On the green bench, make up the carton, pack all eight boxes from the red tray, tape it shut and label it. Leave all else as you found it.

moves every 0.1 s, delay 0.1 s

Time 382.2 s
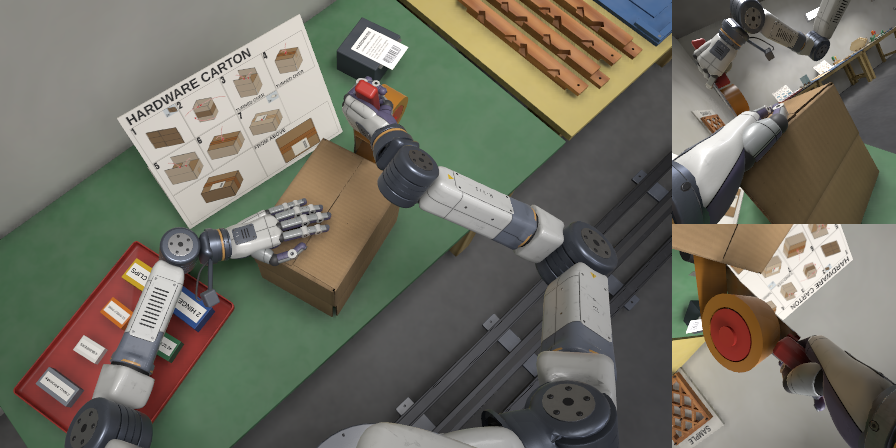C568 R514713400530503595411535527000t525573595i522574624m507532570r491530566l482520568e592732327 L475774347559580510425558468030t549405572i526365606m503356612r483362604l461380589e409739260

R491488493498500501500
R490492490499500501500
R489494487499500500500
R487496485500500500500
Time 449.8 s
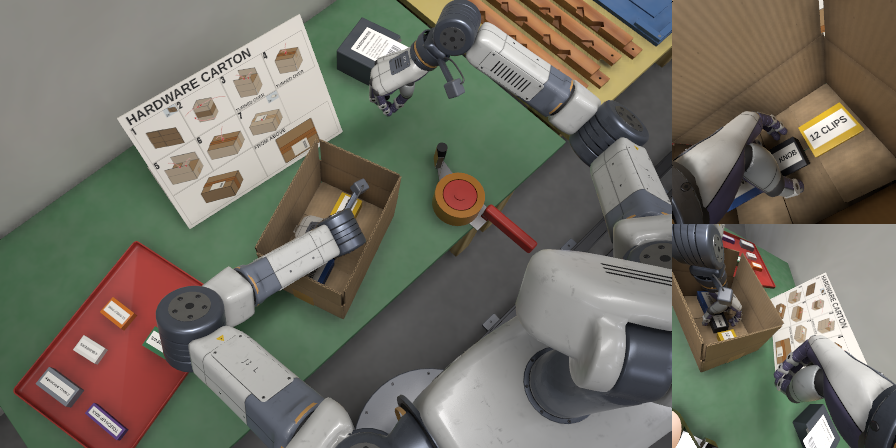C568 R522749410504600500401504490000t515542623i522551626m504550625r487551622l472553610e611724379 L491802360529596501585474454074t515498624i524409625m506409625r490459565l478460559e442717295

L500460500m500502500l501501501e491477500
L500450500m500504500e490472500
L500442500m500505500e490469499
L500437500e491465499
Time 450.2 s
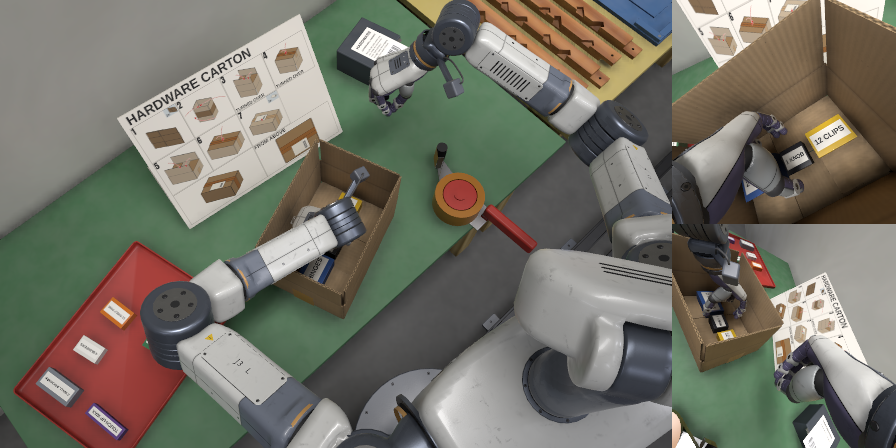C568 R521750411504600500401504490000t515542623i522551626m504550625r487551622l472553610e611725379 L490789361529596501585474454076t515498624i524409625m506405626r490459566l479461559e439709295

L499433501e492464498
L497434499499499500500e493466496
Re500498500 L485442491498495500500e489468487
Re500499501 L470455481497490500500e483474476
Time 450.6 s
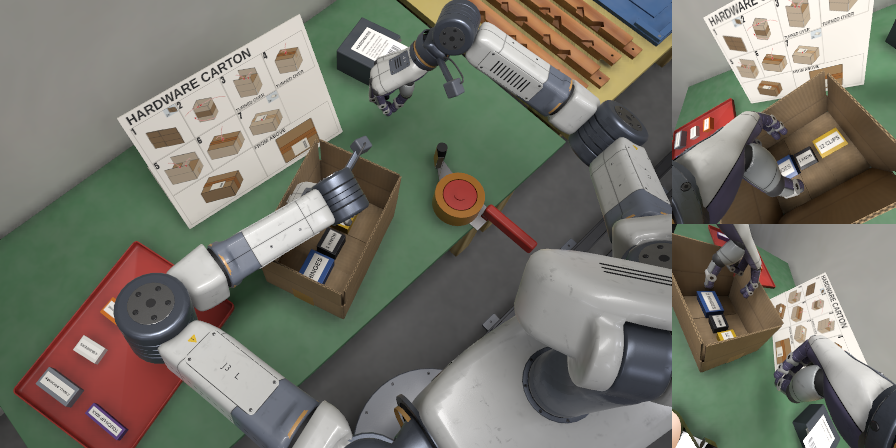C568 R521750411504600500401504490000t515542623i522551626m504550625r487551622l472553610e611724379 L490763361529596501585474454074t515498624i524409625m506408626r490459566l479461560e435695294

L455476471496486500500e478486463
L444493464496482500500e478495456
L440503462495481501500e478500451
L439504461495480501500e482500450
